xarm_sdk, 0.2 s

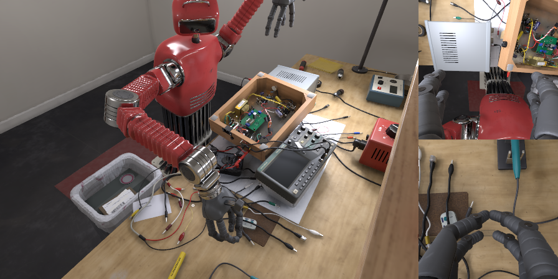R 671 -590 862, 46 1 -89, 1 -100 -1, 0, tips 19 -4 146, 18 8 146, -18 14 146, -18 -16 146. L 439 116 1189, 0 0 -100, 0 -100 0, 126, tips 18 74 147, 18 -74 147, -18 -74 147, -18 74 147. Camera 857 -942 1535, -45 62 -64, 81 58 -1
right.set_servo_cartesian([671.4, -589.8, 862.1, -179.6, -27.2, 0.1])
right.set_gripper_position(0)
right.move_thumb(18.5, -4.0, 146.3)
right.move_index(18.4, 8.4, 146.5)
right.move_middle(-18.4, 14.4, 146.1)
right.move_ring(-18.4, -15.8, 146.0)
left.set_servo_cartesian([438.7, 116.4, 1189.0, -180.0, 0.1, 0.0])
left.set_gripper_position(850)
left.move_thumb(18.4, 74.0, 146.6)
left.move_index(18.4, -74.0, 146.6)
left.move_middle(-18.4, -74.1, 146.5)
left.move_ring(-18.4, 74.1, 146.5)

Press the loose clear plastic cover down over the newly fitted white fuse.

right.set_servo_cartesian([671.5, -590.0, 863.6, -179.6, -27.2, 0.1])
right.move_thumb(18.5, -1.2, 145.1)
right.move_index(18.4, 3.8, 144.1)
right.move_middle(-18.4, 10.9, 145.0)
right.move_ring(-18.4, -11.9, 144.8)
left.set_servo_cartesian([438.8, 116.3, 1188.9, -180.0, 0.1, 0.0])
